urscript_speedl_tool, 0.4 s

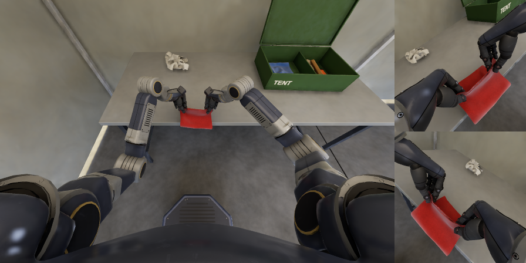R 51 505 454, -24 96 -13, -31 5 95, 0, tips 15 38 126, 21 52 126, 4 50 126, -13 47 122, -27 49 110. L -67 507 460, 24 96 -14, -32 -6 -95, 0, tips 15 -39 126, 20 -53 126, 5 -52 127, -13 -47 122, -28 -49 109. Base. Head 0 57. Camera 583, 0 84 54, 100 0 0

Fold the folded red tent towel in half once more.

speedl(in_tool([-0.028, 0.050, 0.041, 0.24, 0.08, 0.06]), a=5) # right
rq_move(255) # right
set_thumb([0.000, 0.000, 0.000]) # right
set_index([0.000, 0.000, 0.000]) # right
set_middle([0.000, 0.000, 0.000]) # right
set_ring([0.000, 0.000, 0.000]) # right
set_little([0.000, 0.000, 0.000]) # right
speedl(in_tool([-0.028, -0.051, 0.041, -0.24, 0.09, -0.07]), a=5) # left
rq_move(255) # left
set_thumb([0.000, 0.000, 0.000]) # left
set_index([0.000, 0.000, 0.000]) # left
set_middle([0.000, 0.000, 0.000]) # left
set_ring([0.000, 0.000, 0.000]) # left
set_little([0.000, 0.000, 0.000]) # left
set_base([0.000, 0.000, 0.000])
set_head([0.00, 0.00])
